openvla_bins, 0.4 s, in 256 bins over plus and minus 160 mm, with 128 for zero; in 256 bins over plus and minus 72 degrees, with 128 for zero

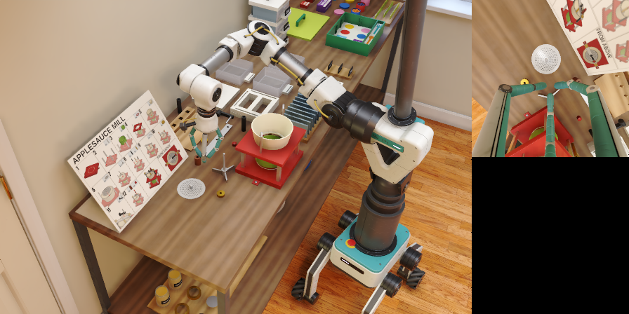R -108 0 1763, -7 70 71, 4 -71 71, 19, tips 0 -16 198, 14 8 198, -14 8 198. Base. Camera 2119, 0 -73 -69

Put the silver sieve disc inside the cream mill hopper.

101 164 141 129 123 124 34 128 119 132 138 134 133 117 134 133 128 128 128
